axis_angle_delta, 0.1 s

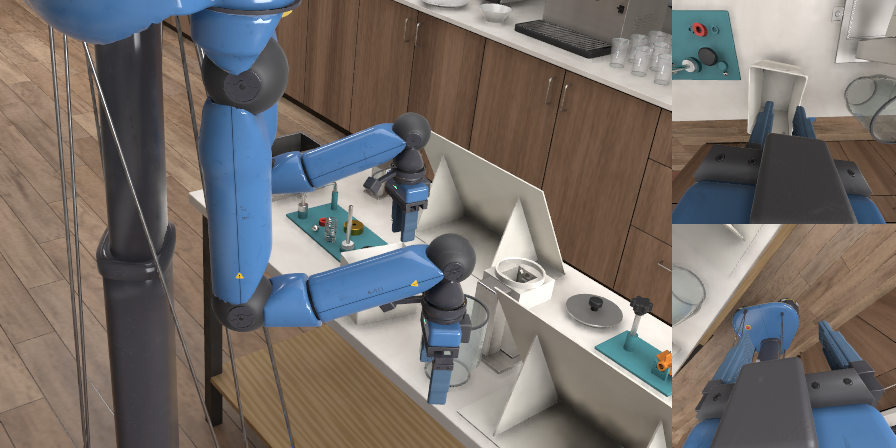R 389 -214 182, 0 0 -100, 0 -100 0, 94. L 379 226 198, 4 3 -100, 37 -93 -1, 30. Base. Camera 151 -1296 1067, 5 87 -49, 100 -2 6

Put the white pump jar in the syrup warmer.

right position: 0.0 0.0 0.0
left position: -1.6 -3.1 -1.2; rotation: -0.09 0.97 0.23 2.1
base: 0.0 0.0 0.0
